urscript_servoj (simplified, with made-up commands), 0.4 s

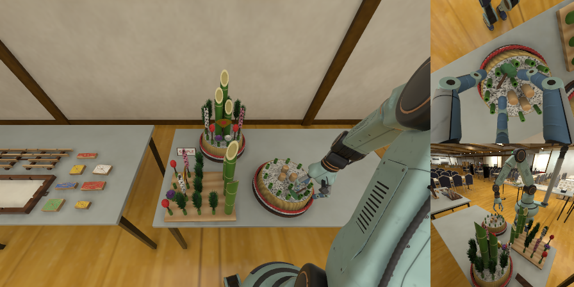R joints 39 24 121 14 38 -76, 306 -228 197, -3 15 -99, 91 41 3, 61, tips 0 -39 147, 33 19 146, -33 20 146. Torso joints 305. Base. Camera 49 197 817, 67 -11 -73, -16 -99 0
servoj([0.6859, 0.4234, 2.1047, 0.2492, 0.6719, -1.3233])
rq_move(145)
set_thumb([0.000, -0.039, 0.147])
set_index([0.033, 0.019, 0.146])
set_middle([-0.033, 0.020, 0.146])
set_torso([0.305])
set_base([0.000, 0.000, 0.0000])

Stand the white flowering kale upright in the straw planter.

servoj([0.6686, 0.3828, 2.1309, 0.2265, 0.6531, -1.2684])
rq_move(154)
set_thumb([0.000, -0.033, 0.147])
set_index([0.029, 0.016, 0.147])
set_middle([-0.028, 0.017, 0.146])
